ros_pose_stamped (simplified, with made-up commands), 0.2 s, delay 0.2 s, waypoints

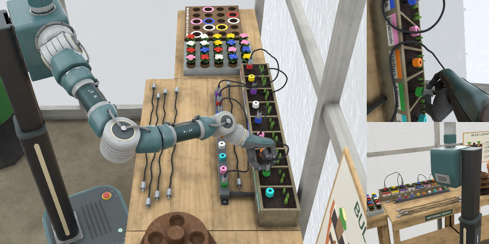R 558 -577 125, 9 -63 -77, 99 10 4, 3, tips 15 34 106, 18 59 110, 7 45 62, -10 43 56, -22 42 51. Base. Camera -40 -1353 1192, 28 69 -67, 92 -40 -3
pose: {position: {x: 0.5576, y: -0.5766, z: 0.1255}, orientation: {x: 0.637, y: 0.692, z: -0.215, w: 0.264}}
gripper: {position: 0.0026}
thumb: {thumb_x: 0.0151, thumb_y: 0.0344, thumb_z: 0.1059}
index: {index_x: 0.0179, index_y: 0.0587, index_z: 0.1099}
middle: {middle_x: 0.0066, middle_y: 0.0453, middle_z: 0.0622}
ring: {ring_x: -0.0102, ring_y: 0.0433, ring_z: 0.0557}
little: {little_x: -0.0224, little_y: 0.0421, little_z: 0.0511}
base: {forward: 0.0000, left: 0.0000, turn_left: 0.000}

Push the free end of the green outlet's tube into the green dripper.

pose: {position: {x: 0.5546, y: -0.5733, z: 0.1110}, orientation: {x: 0.640, y: 0.691, z: -0.206, w: 0.265}}
gripper: {position: 0.0000}
thumb: {thumb_x: 0.0197, thumb_y: 0.0508, thumb_z: 0.0966}
index: {index_x: 0.0225, index_y: 0.0398, index_z: 0.0973}
middle: {middle_x: 0.0066, middle_y: 0.0452, middle_z: 0.0626}
ring: {ring_x: -0.0103, ring_y: 0.0432, ring_z: 0.0561}
little: {little_x: -0.0220, little_y: 0.0421, little_z: 0.0512}
base: {forward: 0.0001, left: 0.0001, turn_left: 0.000}
